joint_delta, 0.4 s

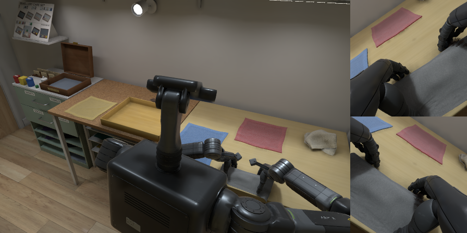R joints 81 58 -91 114 50 -48 61, 500 -176 767, -4 20 -98, 98 22 0, 90, tips 15 -5 124, 21 100 125, 4 99 125, -12 100 122, -27 98 106. L joints 54 15 -62 106 20 -88 69, 489 -40 768, -1 -20 -98, -100 4 0, 90, tips 15 6 124, 21 -99 126, 4 -99 125, -13 -100 122, -28 -99 105. Torso joints 199. Base. Camera -337 -272 1602, 71 46 -54, 54 -84 -1

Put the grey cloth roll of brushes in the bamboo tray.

R545478482462600477453483t500508500i500491500m500493500r500491500l500492503 L525490521466567488487487t500492501i500505500m500506500r500507500l500506503 B500500500
